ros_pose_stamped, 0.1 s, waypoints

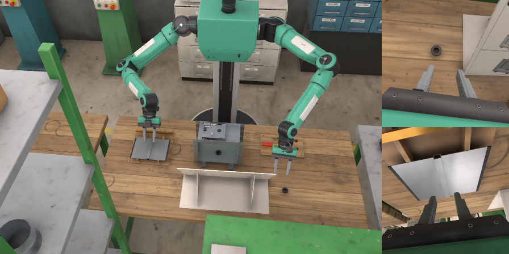R 657 -362 91, 50 0 -86, 1 100 0, 36. L 787 308 76, 53 -4 -84, -10 -99 -2, 46. Base. Camera 1870 55 1579, -66 -11 -75, -12 99 -4
right_pose: {position: {x: 0.6569, y: -0.3621, z: 0.0910}, orientation: {x: 0.004, y: 0.966, z: 0.001, w: 0.260}}
right_gripper: {position: 0.0363}
left_pose: {position: {x: 0.7870, y: 0.3077, z: 0.0762}, orientation: {x: 0.959, y: -0.053, z: 0.279, w: 0.004}}
left_gripper: {position: 0.0459}
base: {forward: 0.0000, left: 0.0000, turn_left: 0.000}

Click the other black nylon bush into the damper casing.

right_pose: {position: {x: 0.6573, y: -0.3633, z: 0.0903}, orientation: {x: 0.009, y: 0.966, z: 0.002, w: 0.259}}
left_pose: {position: {x: 0.8378, y: 0.3337, z: 0.0685}, orientation: {x: 0.970, y: -0.081, z: 0.229, w: 0.015}}
base: {forward: 0.0000, left: 0.0003, turn_left: 0.000}
